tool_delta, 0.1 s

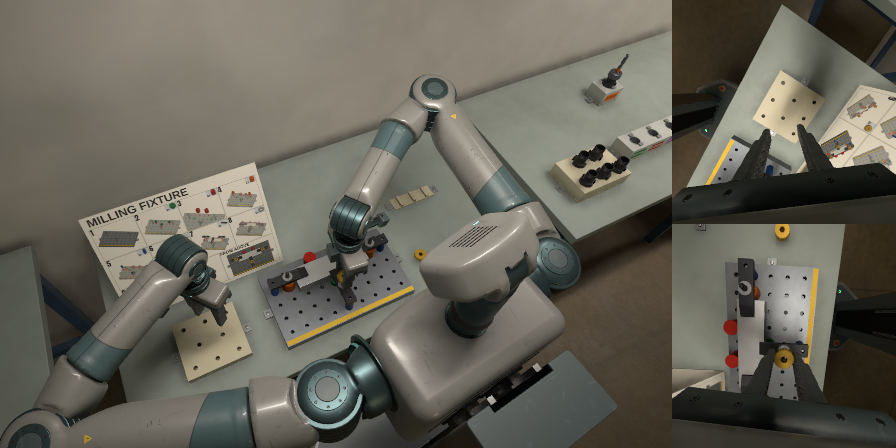R 58 1009 509, 0 100 0, 35 0 -93, 33. L -247 978 393, 0 100 0, -91 0 40, 48. Base. Camera 1136, 3 83 55, 100 -4 0

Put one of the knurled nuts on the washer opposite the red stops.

R499500508500500500467 L500500500 B500500500
